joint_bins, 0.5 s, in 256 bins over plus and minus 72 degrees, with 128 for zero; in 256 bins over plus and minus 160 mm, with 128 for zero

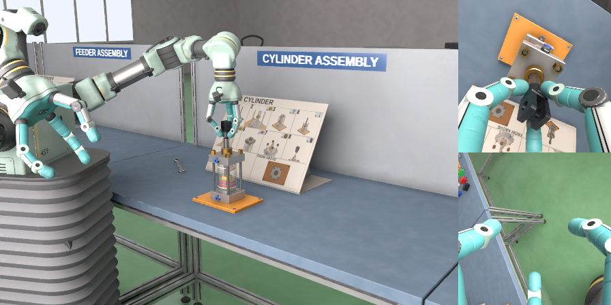R joints 151 83 -112 116 -130 109 5, 445 -481 307, 65 -11 -75, -74 13 -66, 86, tips 0 -51 147, 45 25 147, -45 25 147. L joints 119 26 -108 77 -100 111 -143, 558 168 213, 0 0 -100, -89 -45 0, 17, tips 0 16 145, 15 -8 146, -13 -9 146. Torso joints 251. Base. Camera 860 -1203 504, -20 95 -24, 98 21 -2

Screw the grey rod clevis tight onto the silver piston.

128 128 128 128 128 128 128 155 128 128 128 128 128 128 128 128 128 128 128 128 128 128 128 126 41 128 142 133 147 118 138 110 117 138 128 128 128 128
